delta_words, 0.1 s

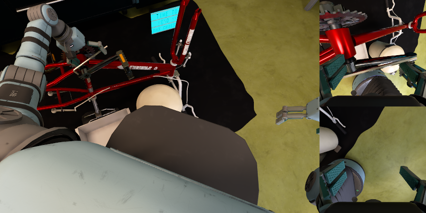R 475 563 197, 0 100 0, 94 0 -35, 120. L -286 569 497, 28 95 13, 93 -31 22, 120. Camera 1192, 0 90 43, 100 0 0

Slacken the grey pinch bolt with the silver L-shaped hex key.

R right 0 open 1 L left 11 down 4 away 15 tipnear 6 ccw 20 tipright 3
